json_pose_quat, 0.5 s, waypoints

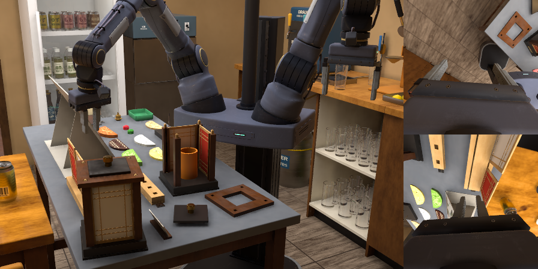R 539 -260 196, -10 -15 -98, 94 -33 -5, 24. L 320 421 338, 0 0 -100, 0 -100 0, 110. Base. Camera 1488 630 584, -84 -46 -31, -48 88 1
{"right": {"position": [0.539, -0.260, 0.196], "rotation": [0.032, 0.810, 0.580, -0.086], "gripper": 0.024}, "left": {"position": [0.320, 0.421, 0.338], "rotation": [0.000, 1.000, 0.000, 0.000], "gripper": 0.110}, "base": [0.000, 0.000, 0.000]}

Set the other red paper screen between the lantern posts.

{"right": {"position": [0.584, -0.302, 0.181], "rotation": [0.033, 0.877, 0.468, -0.105]}, "left": {"position": [0.321, 0.422, 0.338], "rotation": [-0.001, 1.000, 0.000, -0.002]}}
